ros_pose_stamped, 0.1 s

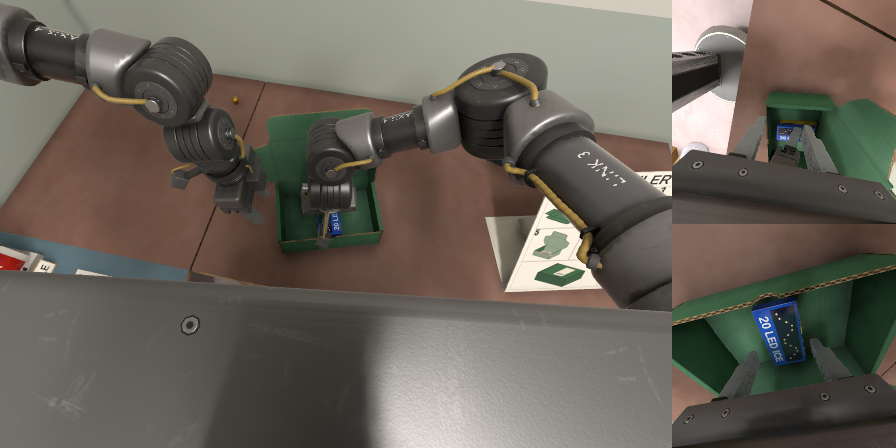R 449 43 65, 29 5 -96, -17 99 0, 71. L 391 173 182, 1 -17 -99, 100 0 0, 50. Base. Camera 110 4 742, 41 3 -91, 6 -100 0
right_pose: {position: {x: 0.4488, y: 0.0434, z: 0.0654}, orientation: {x: -0.084, y: 0.985, z: 0.015, w: 0.148}}
right_gripper: {position: 0.0710}
left_pose: {position: {x: 0.3909, y: 0.1732, z: 0.1815}, orientation: {x: 0.703, y: 0.706, z: -0.059, w: 0.062}}
left_gripper: {position: 0.0498}
base: {forward: 0.0000, left: 0.0000, turn_left: 0.000}

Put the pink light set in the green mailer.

right_pose: {position: {x: 0.4421, y: 0.0292, z: 0.1163}, orientation: {x: -0.032, y: 0.990, z: 0.019, w: 0.136}}
right_gripper: {position: 0.0680}
left_pose: {position: {x: 0.3905, y: 0.1729, z: 0.1818}, orientation: {x: 0.703, y: 0.706, z: -0.058, w: 0.062}}
